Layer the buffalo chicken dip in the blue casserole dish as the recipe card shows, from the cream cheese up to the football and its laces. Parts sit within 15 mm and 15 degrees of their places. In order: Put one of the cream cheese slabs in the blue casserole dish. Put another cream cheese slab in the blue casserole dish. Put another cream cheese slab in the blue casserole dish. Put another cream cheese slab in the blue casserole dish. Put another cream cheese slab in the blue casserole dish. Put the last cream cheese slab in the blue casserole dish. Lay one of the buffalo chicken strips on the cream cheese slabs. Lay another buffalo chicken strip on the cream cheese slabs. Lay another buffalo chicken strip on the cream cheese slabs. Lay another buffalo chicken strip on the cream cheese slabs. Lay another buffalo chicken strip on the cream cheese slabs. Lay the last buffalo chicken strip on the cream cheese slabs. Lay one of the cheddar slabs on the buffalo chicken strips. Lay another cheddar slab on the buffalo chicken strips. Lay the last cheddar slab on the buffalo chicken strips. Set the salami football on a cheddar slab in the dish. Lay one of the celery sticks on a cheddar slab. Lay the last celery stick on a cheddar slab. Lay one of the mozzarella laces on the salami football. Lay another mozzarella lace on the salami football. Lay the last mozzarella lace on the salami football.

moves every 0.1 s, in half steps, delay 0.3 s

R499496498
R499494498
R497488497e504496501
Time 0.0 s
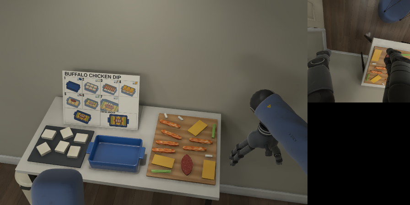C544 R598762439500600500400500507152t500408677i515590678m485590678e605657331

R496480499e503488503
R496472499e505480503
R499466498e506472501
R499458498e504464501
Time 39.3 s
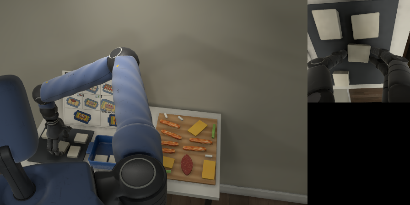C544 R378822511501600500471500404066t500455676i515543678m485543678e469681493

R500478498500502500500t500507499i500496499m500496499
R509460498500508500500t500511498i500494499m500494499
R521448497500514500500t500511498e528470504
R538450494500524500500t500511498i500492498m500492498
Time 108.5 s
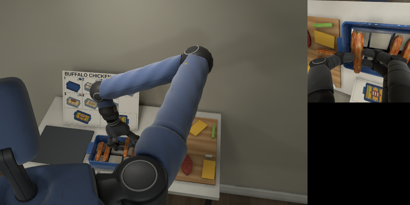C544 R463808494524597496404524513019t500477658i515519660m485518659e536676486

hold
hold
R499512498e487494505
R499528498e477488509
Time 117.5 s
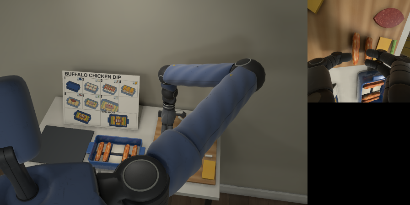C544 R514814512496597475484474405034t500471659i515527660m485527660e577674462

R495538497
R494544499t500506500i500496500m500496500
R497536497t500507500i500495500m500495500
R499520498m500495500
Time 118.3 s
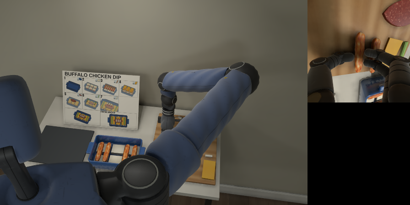C544 R514825513496597475484474405023t500477658i515523660m485523660e573679465

Rt500501498i500498499m500497499
Rt500500499
R499500496t500501500
R499496496
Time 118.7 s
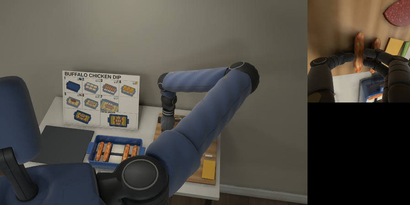C544 R514825512496597475484475405021t500478658i515522660m485522660e573679465

R500492498
R499482498500502500500
R489460495500508500500t500502499i500498500m500498500
R479444491500514500500t500502499i500498500m500498500
R464444488502522499500t500502499i500497500m500498500
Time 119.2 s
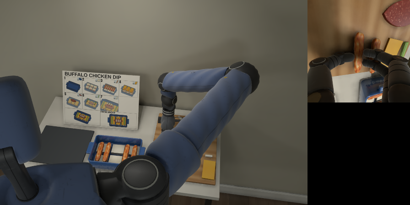C544 R514824512496597475484474405020t500477658i515520659m485520659e573679465

R448454484502532499500t500504501i500496501m500496501
R444466485502536499500i500496501m500496501e503494497
R442476485502536499500t500503502i500496501m500496501
R442482485502536499500t500504501i500495500m500495500
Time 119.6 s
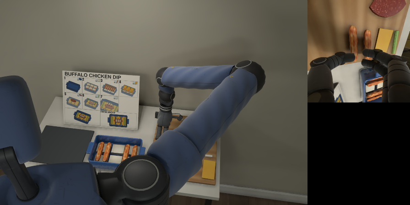C544 R508814511493597477471476407015t500480657i515518659m485518659e577676462

R456490486502528500500t500504500i500495500m500495500
R479492493t500504500i500495500m500495500
Rt500504500i500495500m500495500
Rt500504500m500496500
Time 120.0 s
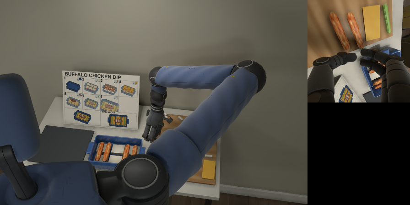C544 R495810508489598481446478418006t500484659i515513660m485513660e577675462

Rt500498500i500504500m500504500
R506494499500494500500t500488500i500514500m500514500
R520490503500488500500t500483500i500517500m500517500
R537498507500478502500i500515500m500515500
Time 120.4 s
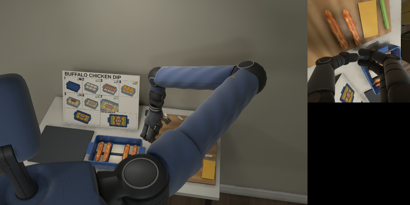C544 R494809508488598482444478420000t500489659i515508660m485507660e578676461

R551510512498468501500
R557518513496464501500
R558518514496464501500
R549514509498468500500
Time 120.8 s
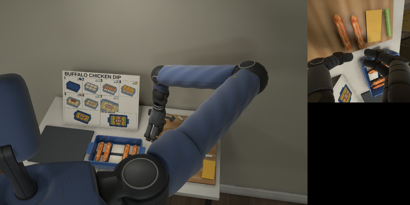C544 R501809509489597480455477413029t500473659i515524660m485524660e579675461

R536510506498476500500e485494511
R520504503500486498500e487494511
R506498499e494502507
hold
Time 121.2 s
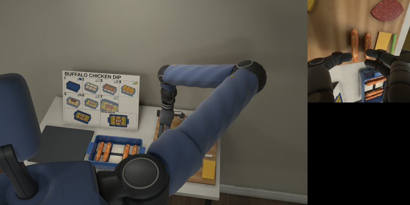C544 R512813512493597475477474406033t500472659i515527660m485527660e578675462

R499496498500500500500
hold
R499498498
R497508497
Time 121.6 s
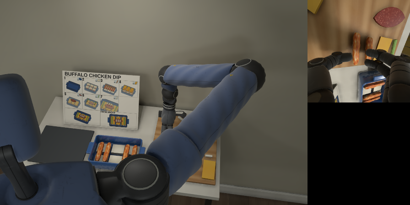C544 R514814512495597475483474405033t500472659i515527660m485527660e577674462

R497522497
R497536495
R497544495t500505500i500497500m500497500
R499538498t500507500i500495500m500495500
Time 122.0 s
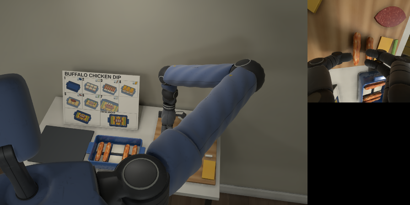C544 R514816512495597475483474405033t500472659i515527660m485527660e576675463

R499524498i500495500m500495500
R499508498i500495500m500495500
Rt500502500i500501500m500495500
Ri500501500m500501500
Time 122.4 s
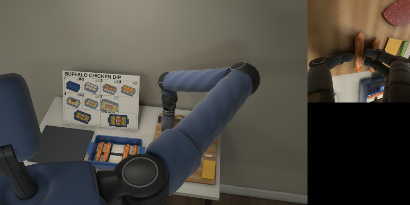C544 R514825512495597474483474405024t500477658i515524660m485524660e574679464

R499504494t500500499i500498499m500498499
Rt500500499i500496499
Rt500500499m500497499
Rt500501500
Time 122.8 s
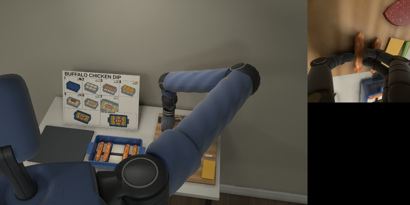C544 R514825513495597476483475405021t500478658i515523660m485522660e574680464

R499500496
R499494496
R499486496
R491466494498504500500t500503499m500498500
R481446492500510500500i500498499
